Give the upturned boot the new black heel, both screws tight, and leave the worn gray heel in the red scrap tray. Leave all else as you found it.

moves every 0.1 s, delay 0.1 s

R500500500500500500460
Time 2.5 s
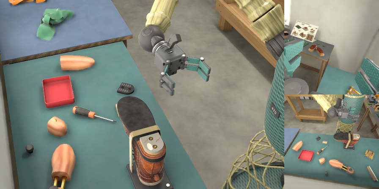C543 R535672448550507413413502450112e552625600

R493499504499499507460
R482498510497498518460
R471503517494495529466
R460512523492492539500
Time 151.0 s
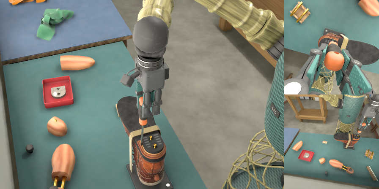C543 R503675428498600499465500594029e527632545

R500478500501498498500e501498493
R503482504502486496500e499501496
R508493508503473495500e495508500
R508499510502468497500e493511504
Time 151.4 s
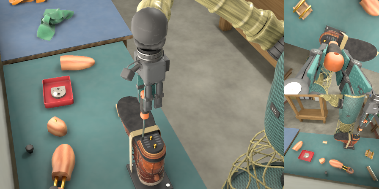C543 R504669428502600501457500590029e527632543

R508500509501470499500e494510506
R506499505500482500500
R502499501500494500500
hold
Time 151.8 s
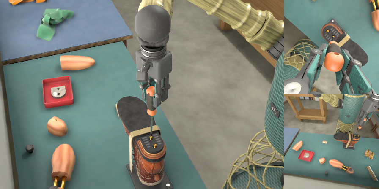C543 R507669432503600504425500566029e525636545

hold
R500501501500503500500
R500503501500505500500
R499506500501501500500
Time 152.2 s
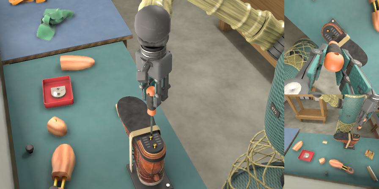C543 R507669432504600504425500567029e525636545

R499507498501498500500
R500505497501505500500
R501505498501517500500
R501505497500533500500e505493501
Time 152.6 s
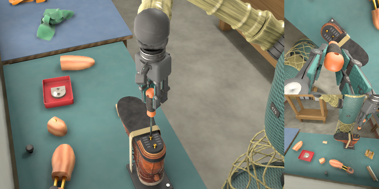C543 R507670432504600505428499570029e525636545

R502506496500546499500e508489502
R501506494501553499500e511484502
R501506493501555500500e512481501
R500506493501555500500e513480501
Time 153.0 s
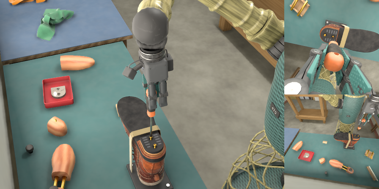C543 R508670430507600501483500599029e529630545

R498506494501556500500e515480500
R496507495501556500500e517479500
R496507495501555500500e519477498
R495507496501556500500e520476496
